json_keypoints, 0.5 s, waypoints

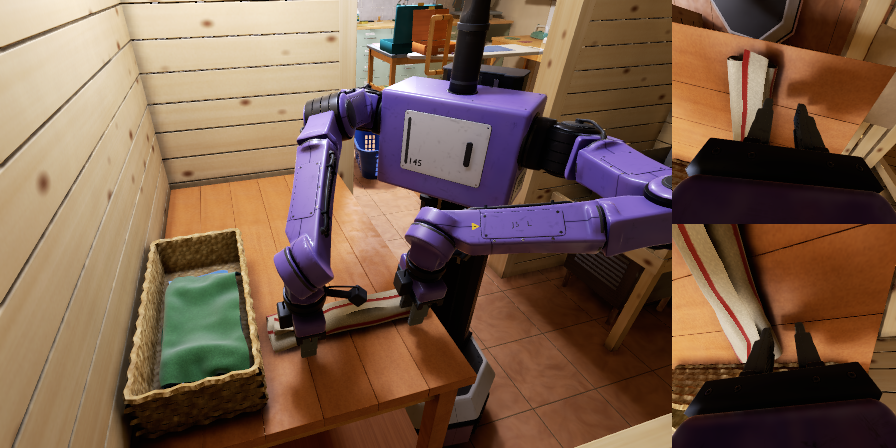R 594 -40 845, -12 -13 -98, 63 76 -18, 31. L 426 91 859, -11 -14 -98, 63 76 -18, 31. Base. Camera 962 287 1418, -69 -48 -54, -57 82 0
{"right": {"points": [608.5, -23.8, 963.4, 578.2, -59.1, 849.8, 610.5, -20.2, 840.7]}, "left": {"points": [439.5, 107.9, 977.1, 442.2, 111.0, 854.5, 410.1, 71.9, 863.6]}, "base": [0.0, 0.0, 0.000]}

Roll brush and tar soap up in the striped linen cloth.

{"right": {"points": [564.0, -78.5, 1053.1, 541.6, -106.1, 933.3, 585.2, -51.5, 932.9]}, "left": {"points": [398.6, 56.9, 1054.9, 419.8, 83.4, 934.6, 376.7, 28.6, 935.2]}}
